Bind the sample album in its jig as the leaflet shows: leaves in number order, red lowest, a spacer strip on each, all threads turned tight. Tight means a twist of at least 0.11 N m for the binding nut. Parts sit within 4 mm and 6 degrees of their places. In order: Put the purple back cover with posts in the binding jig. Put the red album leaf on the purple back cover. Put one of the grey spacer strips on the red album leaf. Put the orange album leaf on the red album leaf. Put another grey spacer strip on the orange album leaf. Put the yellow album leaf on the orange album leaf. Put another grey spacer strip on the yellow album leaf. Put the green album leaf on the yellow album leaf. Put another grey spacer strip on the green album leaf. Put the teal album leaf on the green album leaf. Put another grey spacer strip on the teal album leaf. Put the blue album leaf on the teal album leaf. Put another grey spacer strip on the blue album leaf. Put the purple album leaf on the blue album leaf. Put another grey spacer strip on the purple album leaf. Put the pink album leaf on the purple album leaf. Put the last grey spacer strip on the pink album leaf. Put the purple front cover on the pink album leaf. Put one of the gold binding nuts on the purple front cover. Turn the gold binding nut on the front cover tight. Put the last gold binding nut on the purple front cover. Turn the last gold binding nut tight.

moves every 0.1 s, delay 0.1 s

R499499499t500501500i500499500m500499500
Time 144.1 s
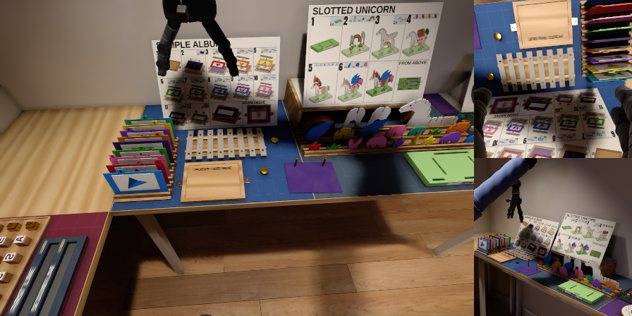C550 R471575392499600500401499510152t500408677i515590678m485590678e567468339

R499498499t500509500i500491500m500491500
R499495499t500512500i500488500m500488500
R499495499t500511499i500489499m500489499
Rt500508499i500490499m500490499
Rt500506500i500489500m500489500
Rt500506500i500488500m500488500
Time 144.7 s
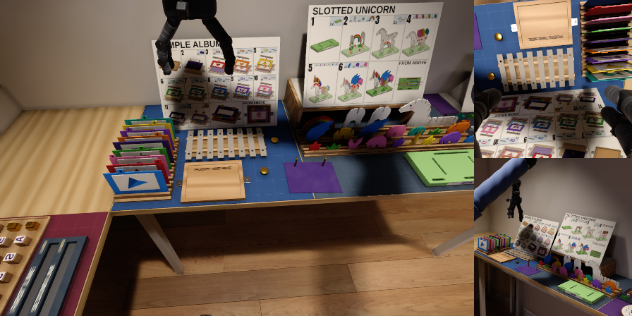C550 R471574392499600500401499510127t500424676i515573678m485573678e567468338

Rt500506500i500488500m500488500
Rt500507500i500488500m500488500
R498498498t500508500i500488500m500488500
Rt500509500i500488500m500488500
R498498498t500509500i500488500m500488500
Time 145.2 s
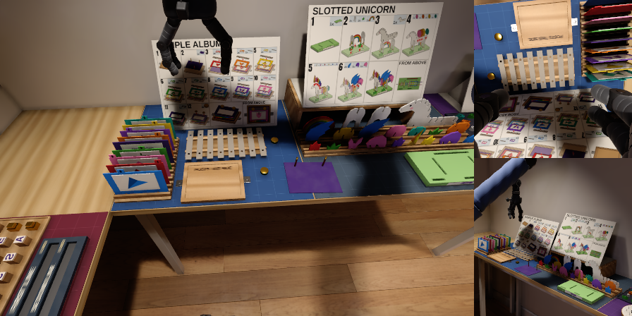C550 R470573391499600500401499510098t500434677i515554678m485554678e567467338

Rt500509500i500488500m500488500
Rt500510500i500488500m500488500
Rt500510500i500488500m500488500
Rt500511500i500488500m500488500
Rt500512500i500488500m500488500
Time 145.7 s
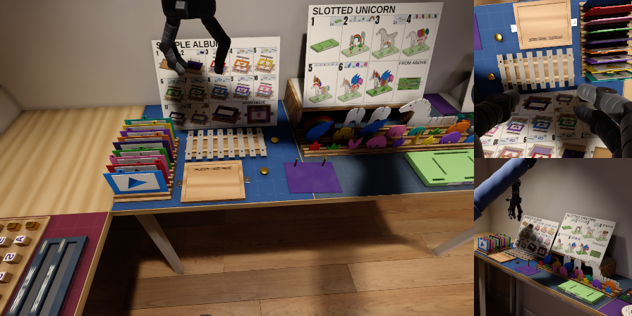C550 R470573391499600500401499510065t500449677i515536678m485536678e567467338

Rt500512500i500488500m500488500
Rt500512500i500490500m500490500
R499496499t500512500i500495500m500495500e499498501
R499491499t500513500i500497500m500497500e499493501
R498485499i500499500m500499500e499488502
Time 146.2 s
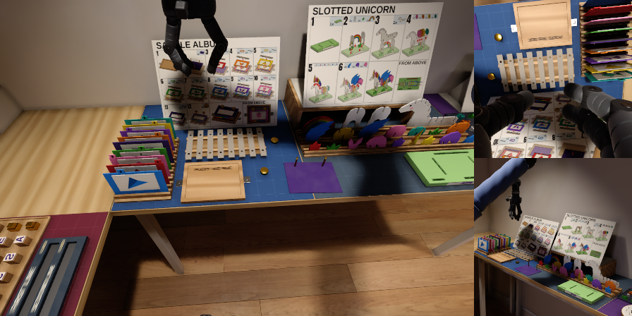C550 R470573391499600500401499510032t500468677i515522678m485522678e567466338

R498481499t500506498i500493498m500493498e499484502
R499477499t500504500i500499500m500499500e499481501
R499474499t500507498i500496499m500496499e499479500
R499474499t500512496i500492497m500492497e499479500
R499477499t500500501i500501500m500501500e499481501
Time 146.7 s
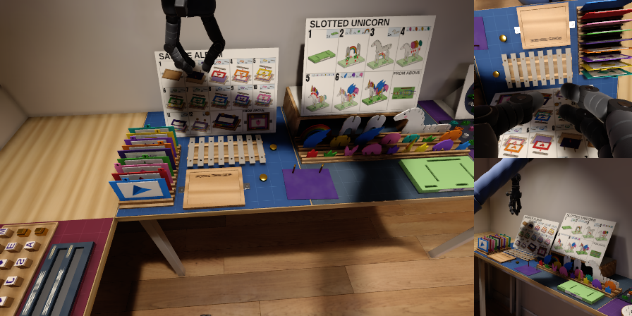C550 R470572391499600500401499510015t500480675i515518677m485518677e566465337

R499480499t500496502i500505501m500505501e499483502
R499479499i500506502m500506502e499482502
R499478499e499481502
R498479498e499481502
R498479498e499482502
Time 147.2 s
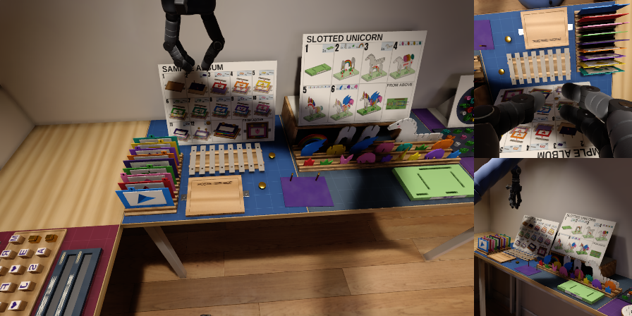C550 R470571391499600500401499510019t500478676i515520678m485520678e566465337

R499480499e499482502
R499479499e499481502
R499478499e499481502
R499478499e499481501
R499480499e499482502
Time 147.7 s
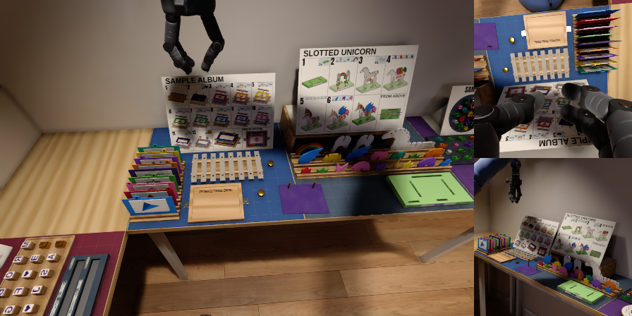C550 R470572391499600500401499510019t500478676i515520678m485520678e566465337

R498478499e499482502
R498479499e499482502
R499479498e499482502
R499478498e499481501
R499479499e499482501
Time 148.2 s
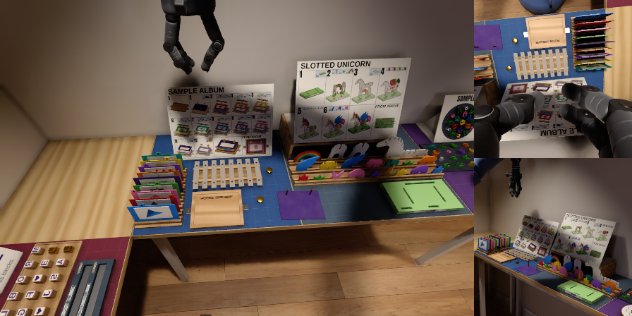C550 R470572391499600500401499510019t500478676i515520678m485520678e566465337

R498481499e499484502
R498482499e499484503
R499485499e499484504
R499490499e500489504
R499495499
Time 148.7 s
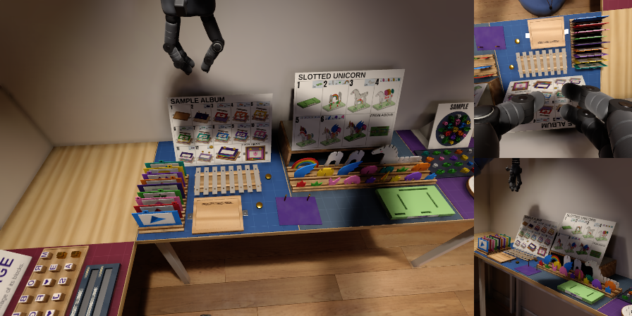C550 R470573391499600500401499510019t500478676i515520678m485520678e566467338

hold
hold
hold
R498498498
hold
B495500505
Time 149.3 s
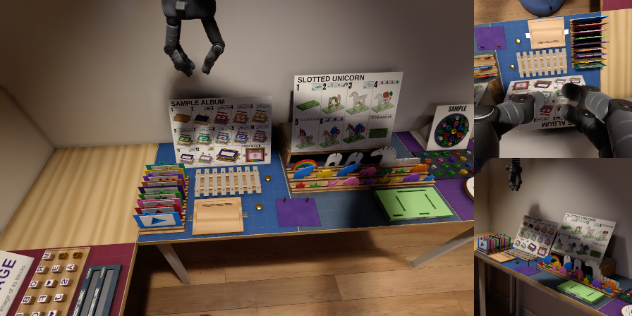C550 R470573391499600500401499510019t500478676i515520678m485520678e566467338

B485501515
B474502526
B463502537
B453503547
B445503555
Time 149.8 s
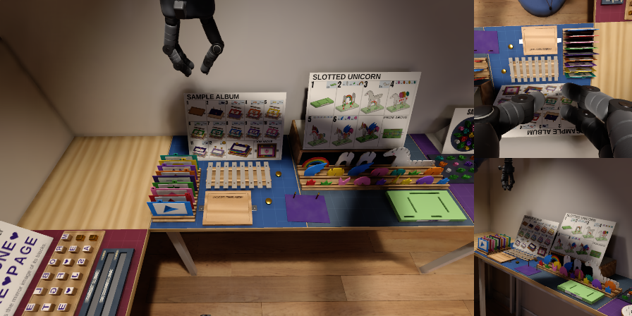C550 R470573390499600499401499510019t500478676i515520678m485520678e563467335

B440502560
B437502563
B437502564
B439502561
B444503556
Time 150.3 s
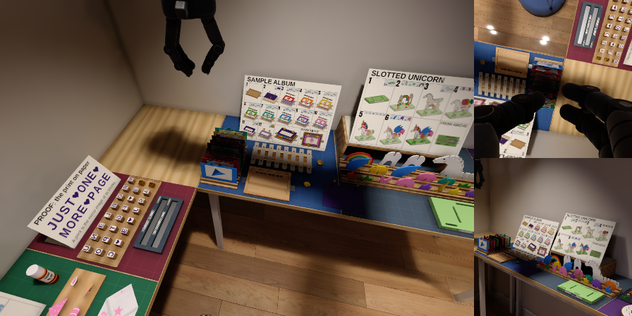C550 R470573391499600500401499510019t500478676i515520678m485520678e564467336

B451503549
B460502540
B471502529
B483501517
hold
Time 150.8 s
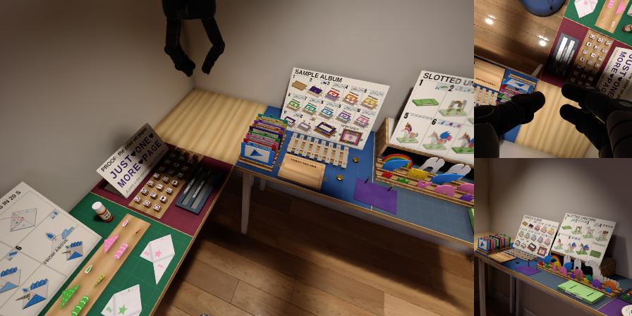C549 R471573392499600500401499510019t500478676i515520678m485520678e566468339

hold
hold
hold
hold
hold
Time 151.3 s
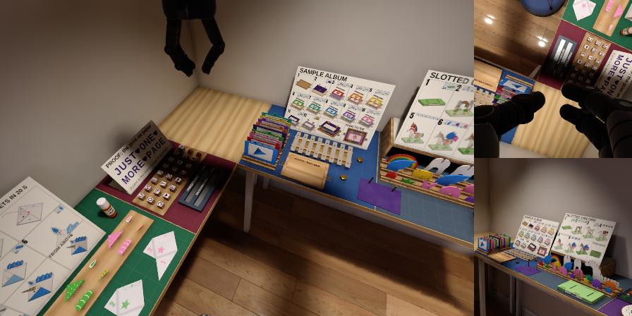C550 R470573391499600500401499510019t500478676i515520678m485520678e566467337

hold
hold
R508505498501496501500
R519511495503492501500
R534518493504487502500
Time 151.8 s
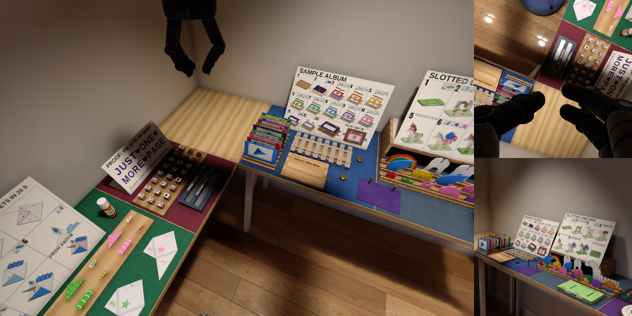C550 R473575390498600501400498506019t500478676i515520678m485520678e573468337

R545524491505482503500e555510495
R550528491506480503500e560511491
R551529491506479503500e560514489
R552531491506478502500e560518487
R554532491507478501500e561520484
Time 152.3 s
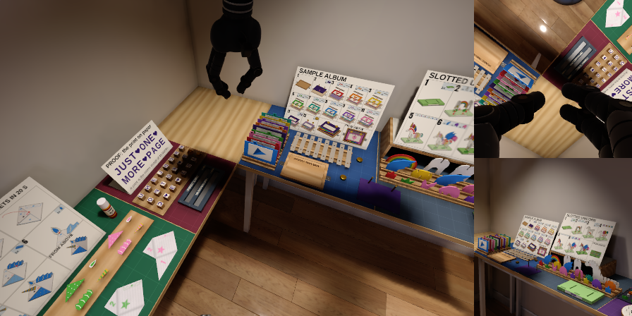C550 R498590387491599510405495470019t500478676i515520678m485520678e603474331

R556533491507477500500e561522482
R557533491507477500500e560524479
R555532492507478499500e557526477
R553530492506479498500e552527476
R551530493506479497500e549527475
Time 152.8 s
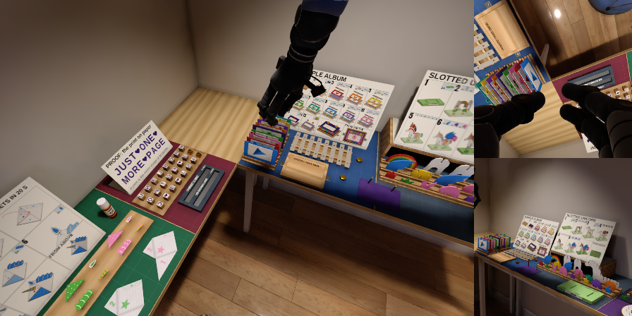C550 R529609383485597519426502433019t500478676i515520678m485520678e634487319

R550530493506478497500e547528474
R553531493505478497500e546530471
R555532494505478496500e545532469
R555533494505477495500e541532468
R554532494505476495500e537533468
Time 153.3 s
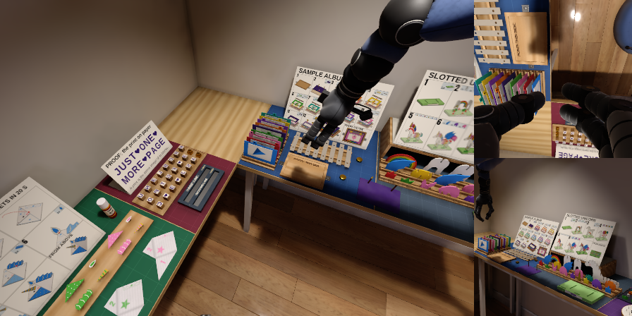C550 R559627379482596522461513409019t500478676i515520678m485520678e658503302

R550530495504478494500e541549469
R547528495503479494500e538556471
R549529495502479494500e528541472
R550529496502478493500e520526475
R552531496502475492500e515519478
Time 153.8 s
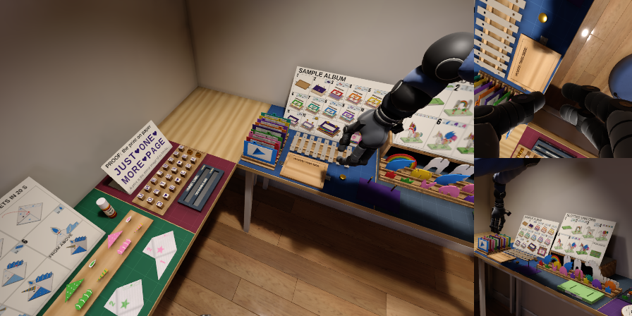C550 R588645377483597520503520402019t500478676i515520678m485520678e674524287

R556533497501473492500e512516481
R559535497500472491500e509514487
R559535497499472491500e505511494
R554533498498473491500e504515498
R550530498497474491500e503519502
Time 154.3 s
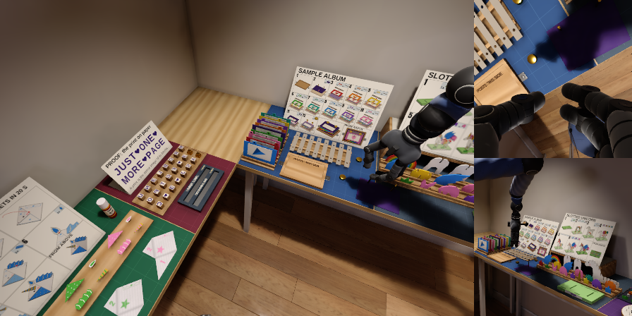C550 R620665375488599512554516418019t500478676i515520678m485520678e679532281

R547527498497475492500e498512509
R546527499496475492500e496507513
R538522500496479493500e497513512
R528516499497484495500e499518508
R516509499498491497500e500513504
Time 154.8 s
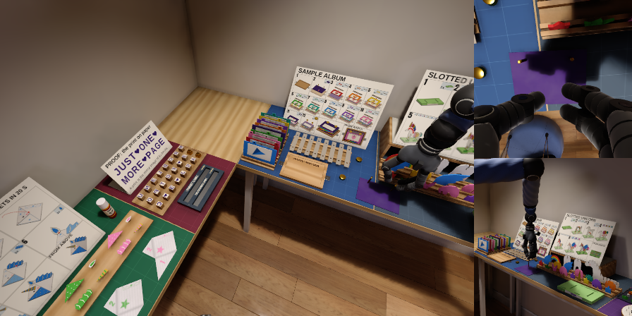C550 R645680373498600501586503449019t500478676i515520678m485520678e678539284

R506502499499497498500e499506504
hold
hold
hold
hold
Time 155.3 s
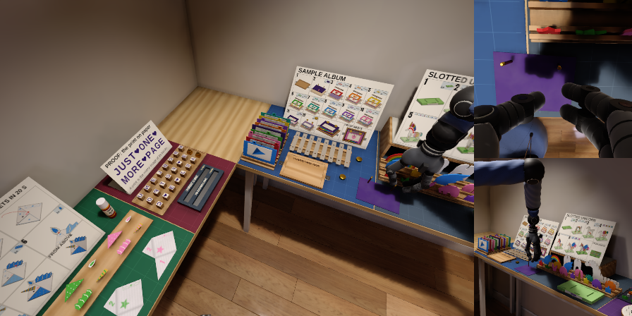C550 R648681373500600500589500454019t500478676i515520678m485520678e678540285

R504505505e499511505
R509512510e499520507
R511515511e499521507
R510515511e500522505
R505516506e501523502
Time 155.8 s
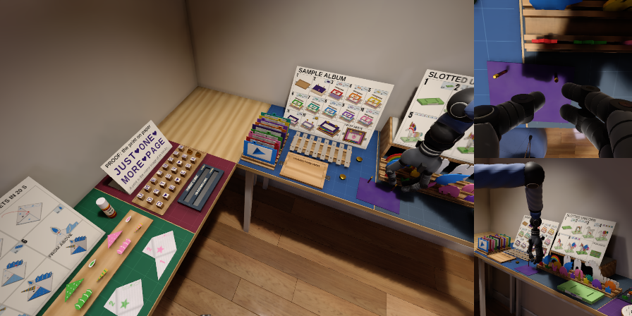C550 R652687378500600499589500454019t500478676i515520678m485520678e678548287

R501518501e501523501
R499519499
R499518499
R499514499
R498509499
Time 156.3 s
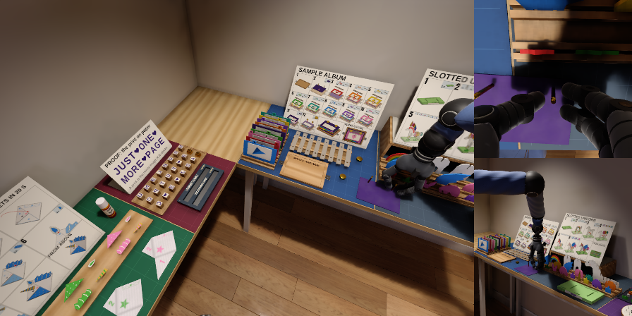C550 R653698379500600499589500453019t500478676i515520678m485520678e677555289

R498504499
Rt500503500i500496500m500497500
Rt500503501m500496501
Rm500496500
Rt500504500i500496500m500495500
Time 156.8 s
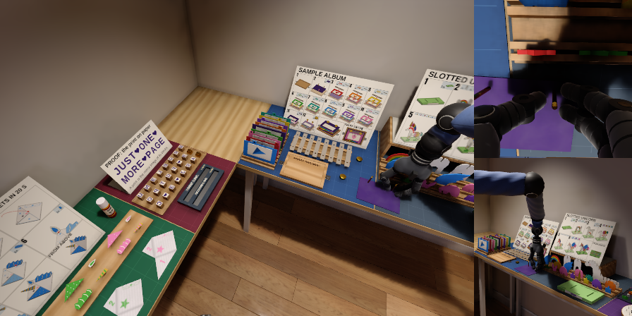C550 R653699379500600500589500454015t500481676i515517678m485518678e677556290

Rt500505500i500496500m500495500
Ri500496500m500495500
Rt500505500i500496500m500495500
Rt500505500i500496500m500495500
Rt500505500i500496500m500495500
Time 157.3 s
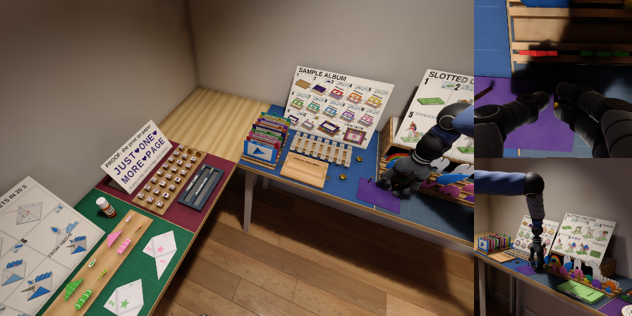C550 R653699379499600500589501454004t500485677i515512678m485511678e678556289

Rt500505500i500501500
Rt500505500i500501500
Rt500502499i500498499m500499499
Rt500506497i500493498m500495498
Rt500509496i500490497m500493497
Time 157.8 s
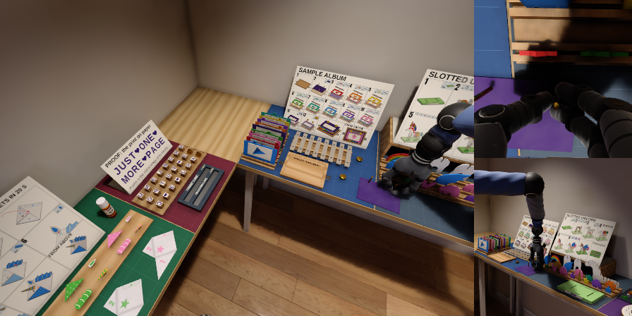C550 R653699379499600500589501454000t500489676i515511678m485506678e678556289

R500501498
hold
Ri500494498
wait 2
R500498498t500511495i500491496m500493497
R500495498
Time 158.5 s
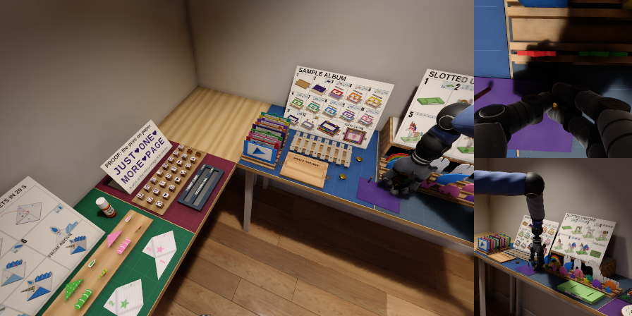C550 R653699379500600500589500453000t500491675i515508677m485503676e677556289

R499490499t500512495i500490496m500493497
R498486499t500509496i500492497m500494498
R498485499t500505498i500495498m500498499
R499485499t500504498
R500485499t500506497i500494498m500497498
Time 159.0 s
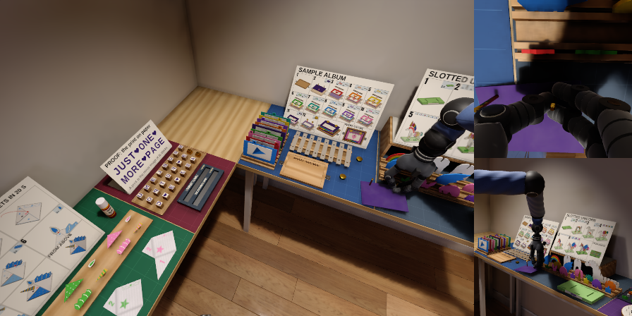C550 R653693379500600500589500454000t500491676i515508677m485503677e678553287

R499487499t500508496i500493498m500495498
R499492499t500510495i500492497
Rt500511495i500491496m500494497
Rt500512494i500490496m500493496
hold
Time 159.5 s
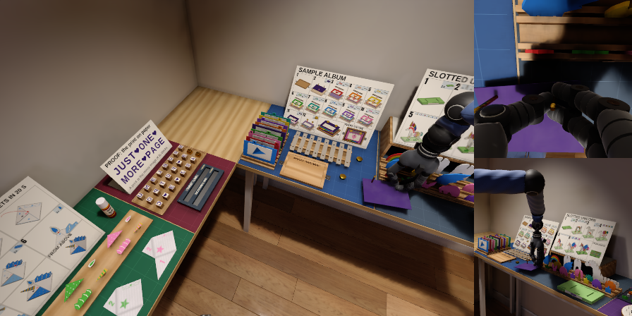C550 R653690379500600500589500454000t500491675i515508677m485502676e678552286

R499498499m500493497
R498496499
R497493500
R493491501
R487490503501501500500
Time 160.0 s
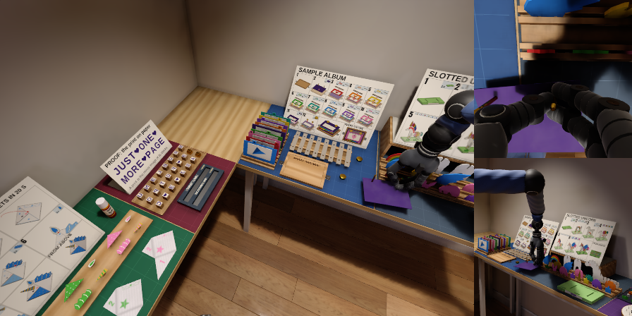C550 R652688379500600500589500454000t500492675i515507677m485502676e678552286

R480490506e496496509
R475490508501501501500e493496514
R468491510
R462493511501501501500
R458494512502502501500
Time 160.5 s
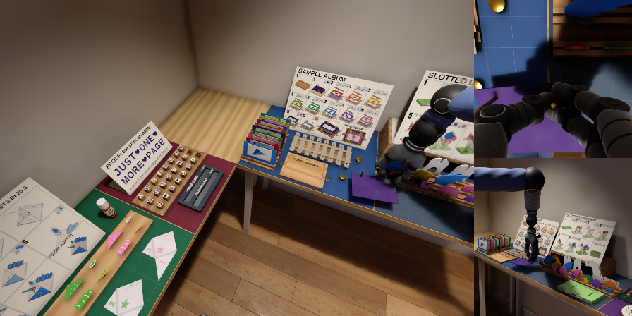C550 R637685384499600502588502452000t500492675i515507677m485502676e675551293

R456494513502502502500
R455494514e486499525
R454495514501502502500e483499527
R453497515502502502500
R454499514502502501500
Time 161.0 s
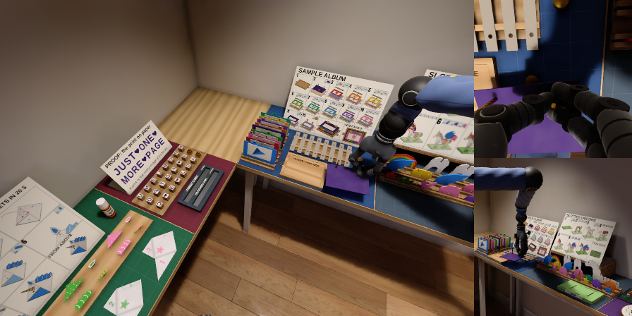C550 R613682393497600505586505449000t500492675i515507677m485502676e668549306

R454499515502502501500
R456504514501502502500
R460505514501502502500
R464507512501502501500e482507523
R469507511502502501500e484506519
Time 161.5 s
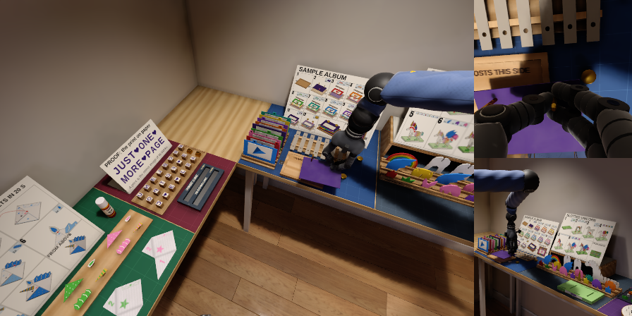C550 R590686401495600507583508445000t500492675i515507677m485502676e657553321

R475505509
R483504505501501501500
R489501504
hold
hold
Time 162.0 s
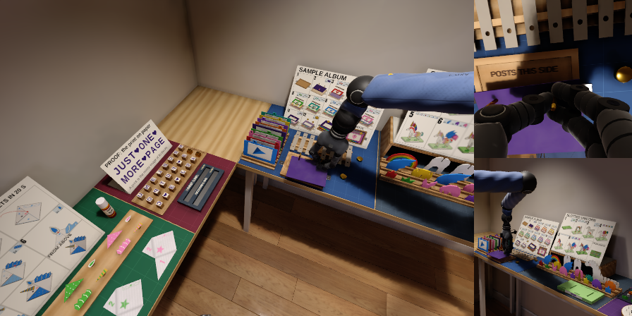C550 R582688405494600508582509444000t500492675i515507677m485502676e653555326

R499498499
hold
R499499500
R501500505500501500500
R502502509500502500500
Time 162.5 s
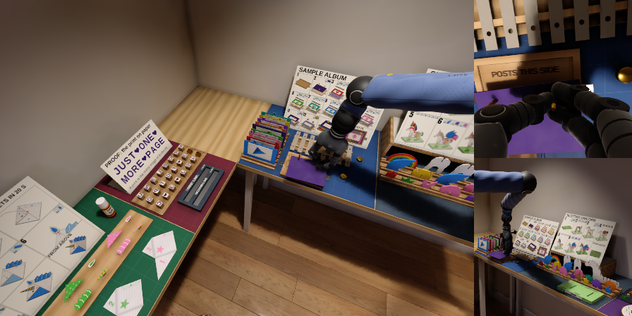C550 R583689406494599508582510444000t500492675i515507677m485502676e652555326

R503503512500503499500
R504503512500503499500
R503502512500503499500
R502503510
R501505506500501500500
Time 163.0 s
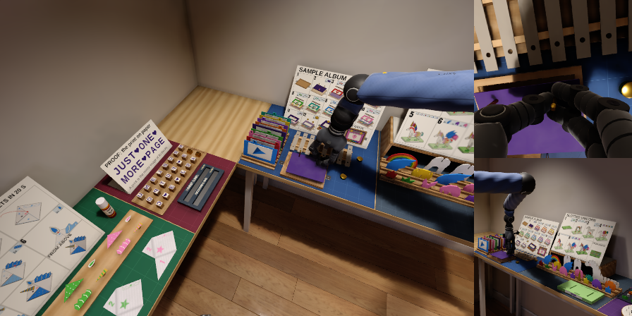C550 R585691413496600508579508440000t500492675i515507677m485502676e649557330

R500507501
R499506499
R498504499
R497501498
R495499497
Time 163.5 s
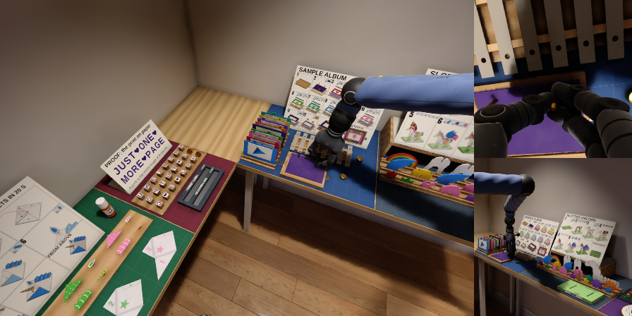C550 R585695413496600508579508439000t500492675i515507677m485502676e648559330

R495498497
R495499498
R497500499499500501500
R499501499498500502500
R500502499499500503500
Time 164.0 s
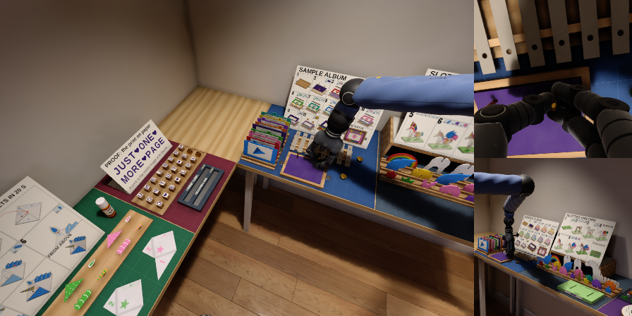C550 R583695413494600507579509439000t500492675i515507677m485502676e648560331

R500502499499500503500
hold
hold
R498500500t500511495
Rt500505497i500496498m500499499
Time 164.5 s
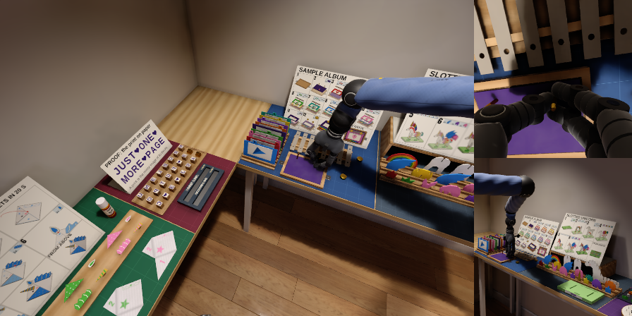C550 R583696413492599506579510439000t500492675i515507677m485502676e648561330

Rt500494500i500506500m500511501
Rt500486501i500513501m500515501
R499499499t500485502i500515502m500517502
Rt500490501i500515502m500513502
Rt500497500i500513502m500511502
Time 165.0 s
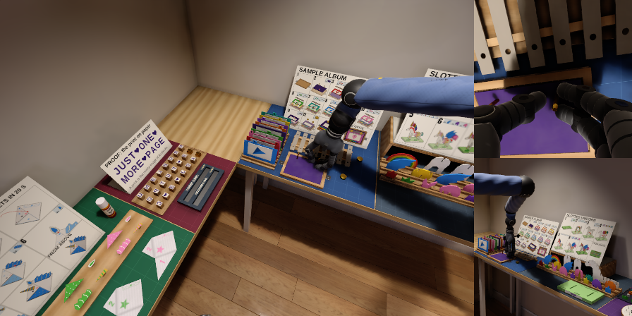C550 R583696413491599506579510439018t500477677i515518677m485517677e648561330

Ri500510502m500509502
R500500499i500508502m500508501
R500495499i500507502
R500489499m500506501
R500481499i500501501m500500501
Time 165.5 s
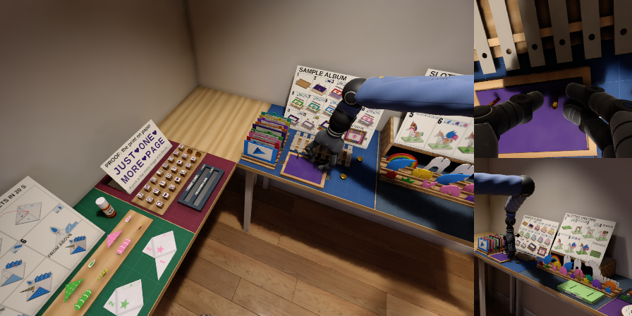C550 R583694413491599506579510439027t500477676i515528679m485526678e649559330

R499475498i500495499m500496500
R499473499i500494499e502485499
R499476500
R498485499
hold
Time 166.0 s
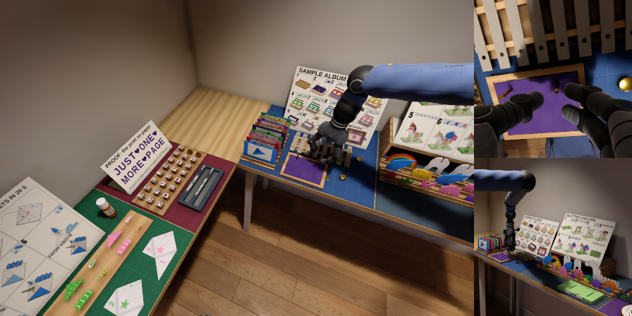C550 R583683413491599506579510439023t500477676i515522678m485522678e651553328

hold
hold
R496494500500495501500t500503500i500496500m500495500
R492489501500488502500t500504500i500495500
R488483502501481502500t500504500i500495500m500495500
